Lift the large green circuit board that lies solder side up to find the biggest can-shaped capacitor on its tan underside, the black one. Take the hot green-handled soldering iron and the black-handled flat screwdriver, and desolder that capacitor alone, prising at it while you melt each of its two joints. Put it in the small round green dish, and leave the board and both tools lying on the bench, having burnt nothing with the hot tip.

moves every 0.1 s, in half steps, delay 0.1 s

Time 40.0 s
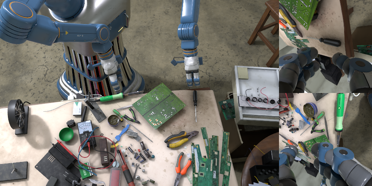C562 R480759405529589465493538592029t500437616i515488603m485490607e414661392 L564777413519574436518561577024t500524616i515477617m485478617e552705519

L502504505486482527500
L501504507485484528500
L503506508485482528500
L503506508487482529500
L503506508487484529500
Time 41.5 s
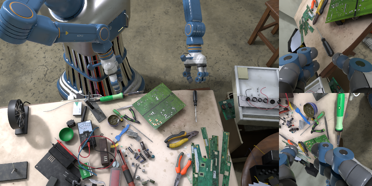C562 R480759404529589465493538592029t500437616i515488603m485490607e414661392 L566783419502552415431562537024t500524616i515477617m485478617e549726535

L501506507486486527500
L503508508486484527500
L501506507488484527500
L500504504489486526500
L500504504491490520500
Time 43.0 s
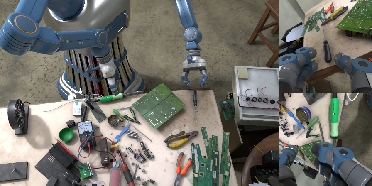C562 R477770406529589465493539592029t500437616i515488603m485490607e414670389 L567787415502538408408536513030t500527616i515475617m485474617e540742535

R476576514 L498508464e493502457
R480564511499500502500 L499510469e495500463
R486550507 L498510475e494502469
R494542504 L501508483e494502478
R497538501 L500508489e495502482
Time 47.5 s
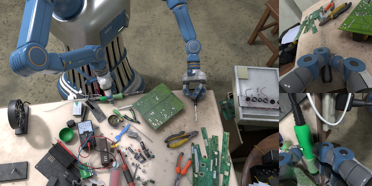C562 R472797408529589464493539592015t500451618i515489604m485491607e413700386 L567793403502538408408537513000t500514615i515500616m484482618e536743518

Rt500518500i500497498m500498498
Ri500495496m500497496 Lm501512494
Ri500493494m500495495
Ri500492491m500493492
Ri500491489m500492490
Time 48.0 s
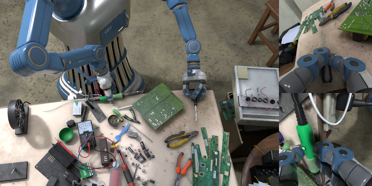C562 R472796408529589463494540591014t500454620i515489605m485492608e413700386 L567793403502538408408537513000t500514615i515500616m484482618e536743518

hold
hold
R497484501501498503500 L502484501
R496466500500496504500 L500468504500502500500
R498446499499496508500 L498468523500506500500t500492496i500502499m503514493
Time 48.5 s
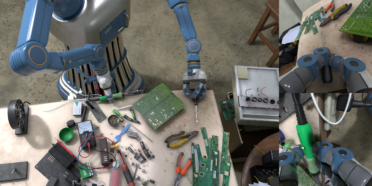C562 R471794408528589464492540592014t500453620i515488605m485492607e413698386 L567791403502538408408537513000t500514615i515500616m483483618e537742519

R504434502498498514500 L498476545499508502500
R517432501498502519500e550428507 L498484569499512502500
R534434497498504523500e562434512 L495490585500516500500
R553438495499506528500 L493494589501520498500m506513493
R568444495498506530500 L492496582500526496500
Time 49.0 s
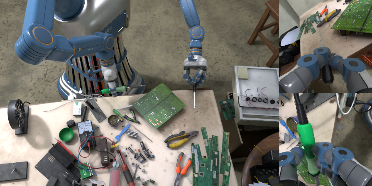C562 R476777407512592462486539591014t500453620i515488605m485492607e423680387 L566786420492538408410536523000t500514615i515500616m482483618e542739535

R579456495498506530500 L490500561501530492500
R581466494498506530500e593494528 L490502542502534490500
R575480494499506528500e585514526 L490504528502534490500
R567492497498504525500e576526525 L488504523502532490500
R553502499496502518500e562526523 L489504515501528492500
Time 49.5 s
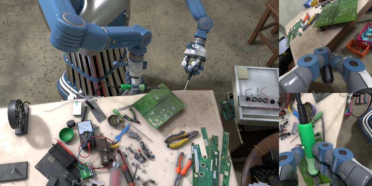C562 R498768405484591461481536591014t500453620i515488605m485491607e449674394 L564787434469542415424543549000t500514615i515500616m482483618e542738543

R539512502498500510500 L491504505501522494500
R527520503498500504500 L490506489502518496500t499493496m507514493
R518520504 L490504478503514497500
R510512502 L495502482
hold
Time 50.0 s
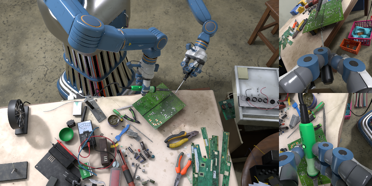C562 R507772406478589460479536591014t500453620i515489605m484491606e461681399 L561788432456545422436545562000t500514616i515500616m483483619e543736534

Ri500498496m501497499
Ri500499497m501495497
Ri500498496m501493495 Lt499493496m508514492
Ri500494492 Lt499493496
Ri500490487m501490491 Lt499493496
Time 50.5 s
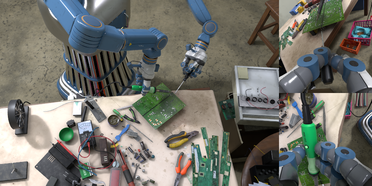C562 R507772406478589460479536591014t500455620i515492607m484492609e461681399 L561788432456545422436545562000t500514616i515500616m483483619e543736533

Rm502490488 Lt499492496
Lt499492496
Lt499492496
Lt499492496
Lt499492496
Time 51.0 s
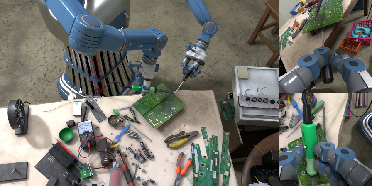C562 R507772406478589460479536591014t500454620i515491606m484490607e461681399 L561788432456545422436545562000t500515616i516500615m484483619e543736533

Lt499492496
Lt499492496
Lt498492495
R500500500499500502500 Lt498492495
R498500499500500504500 L498500499499502497500t498492496
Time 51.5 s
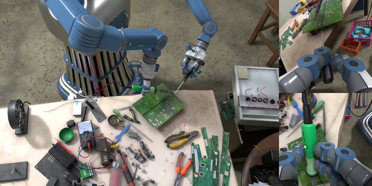C562 R507772406478589460479536591014t500454620i515491606m484490607e461681399 L561788432456545422436545562000t500515616i516500615m484483619e543736533

R496500500500500504500 L498500499500502496500t498492496
R496500498500498504500 L498498499500502496500t498492496
R496500498500498504500 L498498499t498492495m506514491
R496500498498500504500 L496500498497502497500t498492495
R496500498498500504500m501500499 L496500498498502495500t498492496
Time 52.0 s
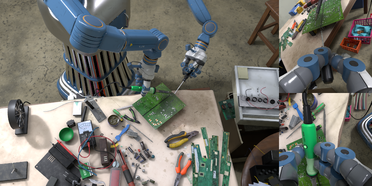C562 R506773405475588460477535591014t500454620i515491606m484490607e462682399 L561788432456546423438547563000t500515616i516500615m484483619e544736533

R496500498499498506500 Lt498492496m506514492
R496500500m502499498 L498498499500500496500t498492496
R496500500500500504500m502497496 L498498499500502496500t498492496
R496500498500500504500m502494495 L498498499500502496500t498492496
R498500499498498504500m501492493 Lt498492496
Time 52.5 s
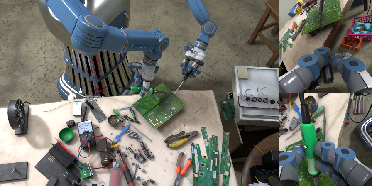C562 R505773405471587459474534591014t500455620i515491606m485492608e463682400 L561788431457547423441550564000t500515616i516500615m485483619e544735534

R498500499498498504500 L498500499499502497500t498492496
Lt498492496
Rm500498498 L497498501498500499500t498492496
Rm500497497 L499498502t498492495
Rm500496495 Lt498492495
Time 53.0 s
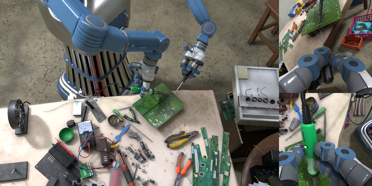C562 R505774405470586459473534590014t500455620i515491606m484492608e463683400 L560788431457547423443552563000t500515617i516500615m485483619e544735534

Rm501495494 Lt498492495
Rm501493492 Lt498492496
Rm501492491 Lt498492496
Lt498492496
R500500500500502500500 L500498500499500497500t498492496
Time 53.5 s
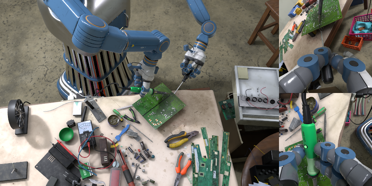C562 R505773405470586459473534590014t500455620i515491606m484491607e463683400 L560788431457547423443552563000t500515616i516501615m485483619e544736534

R500502500498504499500 L500498500499502497500t498492496
L500500500499502497500t498492496
R499502502498502499500 L498500499499502497500t498492496
R499504502 L498498499499502497500t498492495
R499504502 Lt498492495
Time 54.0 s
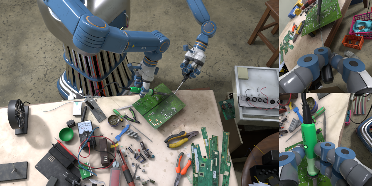C562 R505774405470586458476535590014t500455620i515491606m484491607e464683400 L560788431457547423445554564000t500515617i516501615m485483619e544736534

R500504500 L498500499499500497500t498492496
R500504500 L496500498t498492496
R499504502 L496498498t498492496
R497504501 L499498497t498492496
R497504501 L497500497t498492496
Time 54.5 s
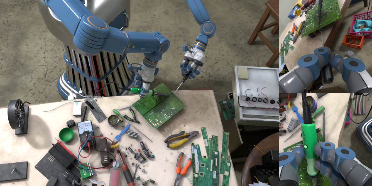C562 R505776405470586458476535590014t500455620i515491606m484491607e464684400 L560788430458548423446555564000t500515616i516501615m485483619e544736534

R495504502 L497500497t499492496
R495506502 L497498497t499492495
R496504500 Lt499492495
Lt499492496
Lt499492496
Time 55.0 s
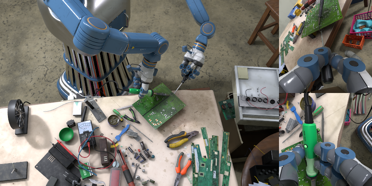C562 R504777405470586458476535590014t500454620i514491606m484491606e464685400 L559788430458548423446555564000t500515616i516501615m485483619e544736533

R500500500 Lt499492496
Lt499492496
Lt499492496
R499498502 Lt499492496
R497498503 Lt499492495m505515491
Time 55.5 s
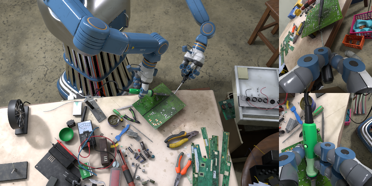C562 R504777405470586458476535590014t500454620i515491606m484491606e464685400 L559788430458548423446555564000t500515617i516501615m485483619e544736533

R497500503 Lt499492495
R497500503 Lt499492496
Lt499492496
Lt499492496
Lt499492496
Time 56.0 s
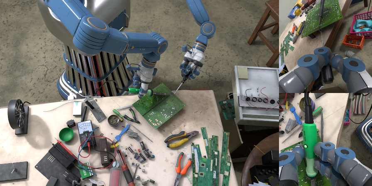C562 R503777405470586458476535590014t500454620i514491606m484491606e464685400 L559788430458548423446555564000t500515617i516501615m485483619e544736533

Lt499492496
Lt499492496
Lt499492496
Lt499492495
Lt499492495
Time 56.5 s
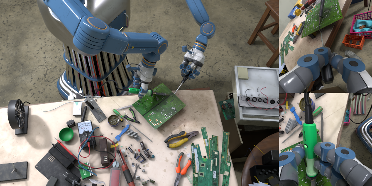C562 R503777405470586458476535590014t500454620i514491606m484491606e464685400 L559788430458548423446555564000t500515617i516501615m485483619e544736533

Lt499492496
Lt499492496
Lt499492496
Lt499492496
Lt499492496
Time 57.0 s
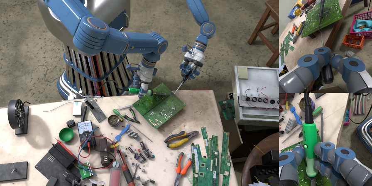C562 R503777405470586458476535590014t500454620i514491606m484491606e464685400 L559788430458548423446555564000t500515617i516501615m485483619e544736533

Lt499492496
Lt499492496
Lt499492496
Lt499492496
Lt499492495
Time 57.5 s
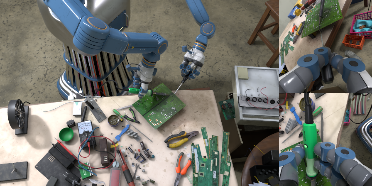C562 R503777405470586458476535590014t500454620i514491606m484491606e464685400 L559788430458548423446555564001t500515617i516501615m485483619e544736533

Lt499492495
Lt499492496
Lt499492496
Lt499492496
Lt499492496
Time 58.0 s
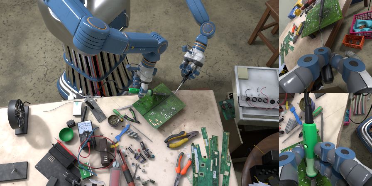C562 R503777405470586458476535590014t500454620i514491606m484491606e464685400 L559788430458548423446555564001t500515617i516501615m485483619e544736533

Lt499492496
Lt499492496
Lt499492496
Lt499492496
Lt499492495
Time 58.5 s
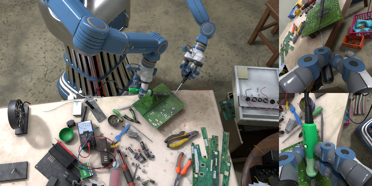C562 R503777405470586458476535590014t500454620i514491606m484491606e464685400 L559788430458548423446555564001t500515617i516501615m485483619e544736533

Lt499492495
Lt499492496
Lt499492496
Lt499492496
Lt499492496
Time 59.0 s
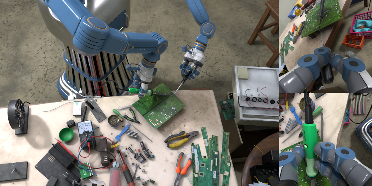C562 R503777405470586458476535590014t500454620i514491606m484491606e464685400 L559788430458548423446555564001t500515617i516501615m485483618e544736533

L498500499t499492496
Lt499492496
Lt499492496
Lt499492496
Lt499492496
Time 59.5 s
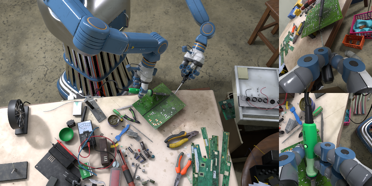C562 R503777405470586458476535590014t500454620i514491606m484491606e464685400 L559788429458548423446555564001t500515617i516501615m485483618e544736533

R501500503 Lt499492496
L498498499t499492495
Lt499492495
Lt499492496
Lt499492496
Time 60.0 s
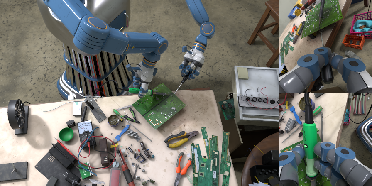C562 R503778406470586458476535590014t500454620i514491606m484491606e464685400 L559788429458548423446555564000t500515616i516501615m485483618e544736533

Lt499492496
L500500500t499492496
Lt499492496
L498498499t499492496
L498498499t499492496
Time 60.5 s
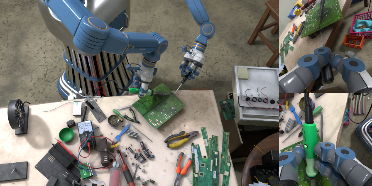C562 R503778406470586458476535590014t500454620i514491606m484491606e464685400 L559788429458548423446555564001t500515617i516501615m485483618e544736533

R499500502 Lt499492496
Lt499492496
L498500499t499492496
R502500501 Lt499492495
Lt499492496
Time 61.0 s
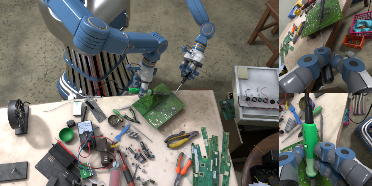C562 R503778406470586458476535590014t500454620i514491606m484490606e464685400 L559789429458548423446555564000t500515617i516501615m485483618e544736533

Lt499492496
Lt499492496m505514492
R499500502500500500500 Lt499492496
Lt499492496
Lt499492496
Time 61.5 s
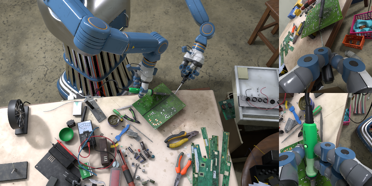C562 R504778406470586458476535590014t500454620i514491606m484490606e464685400 L559789429458548423446555564000t500515617i516501615m485483618e544736533

R500498500 Lt499492496
Re493508495 Lt499492496
R499498497 L500498500t499492496
Lt499492495
Lt499492495
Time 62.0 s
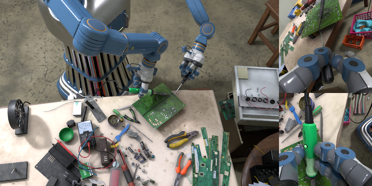C562 R504778406470586458476535590014t500454620i514491606m484490606e464686400 L559788429458548423446555564000t500515617i516501615m485483618e544736533

Lt499492496
Lt499492496
Lt499492496
Lt499492496
R500496500 L501500503t499492496
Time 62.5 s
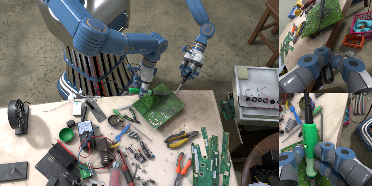C562 R504778406470586458476535590014t500454620i514491606m484490606e463686400 L559788429458548423446555564001t500515617i516501615m485483618e544736533

R503490499 L502498505t499492496
R503484499 L504498506t499491496
R503484499 L504498506t499491496
R505486498 L502498505t499492495
R506492496 L503496503t499492495
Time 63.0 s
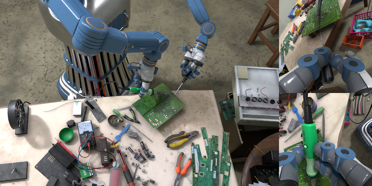C562 R504775405470586458476535590014t500454620i515491606m484491607e463684400 L560788430458548423446555564000t500515617i516501615m485483619e544735533

R505496493 Lt499492495
R505500493 L500498500t499492496
R504502495 L498500499t499492496
R501502498 L496500498t499492496
R499502502 Lt499492495
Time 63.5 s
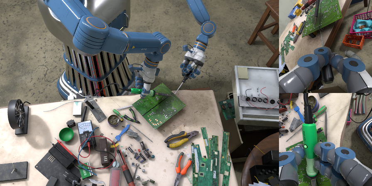C562 R506775403470586458476535590014t500454620i515491606m484491606e464684400 L560788430458548423446555564001t500515617i516501615m485483619e544735534

R499504502 L498498499t499492495
R499506502 L499498497t499492495
R497506501 Lt499492496
R496504500 L496500498t499492496
R496504500 Lt499492496
